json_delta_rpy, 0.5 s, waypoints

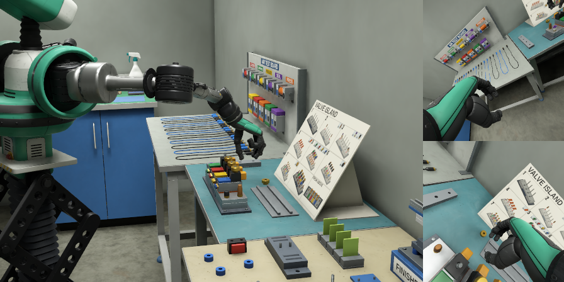R 568 -339 111, -1 -1 -100, 95 -31 -1, 32, tips 15 23 124, 23 70 125, 6 71 126, -10 40 66, -21 39 60. L 403 304 254, 1 1 -100, -94 35 -1, 30, tips 15 -25 124, 24 -69 125, 6 -70 125, -10 -41 66, -21 -39 59. Base. Camera -592 -1512 582, 63 74 -25, 76 -65 -2

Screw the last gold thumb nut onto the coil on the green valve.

{"right": {"position": {"x": 52.5, "y": -14.2, "z": -29.9}, "rotation": {"roll": -0.1, "pitch": -0.2, "yaw": 38.4}, "grip": 0.34, "thumb": {"thumb_x": 0.0, "thumb_y": -0.2, "thumb_z": 0.0}, "index": {"index_x": 0.0, "index_y": -0.2, "index_z": 0.0}, "middle": {"middle_x": -0.7, "middle_y": 0.2, "middle_z": -0.1}, "ring": {"ring_x": -0.1, "ring_y": 0.0, "ring_z": 0.0}, "little": {"little_x": 0.6, "little_y": 0.1, "little_z": -0.5}}, "left": {"position": {"x": 0.1, "y": -0.2, "z": 0.4}, "thumb": {"thumb_x": -0.3, "thumb_y": 0.2, "thumb_z": 0.3}, "middle": {"middle_x": 0.1, "middle_y": 0.0, "middle_z": -0.7}, "ring": {"ring_x": 0.0, "ring_y": -0.1, "ring_z": -0.3}, "little": {"little_x": 0.2, "little_y": -0.2, "little_z": 0.1}}}
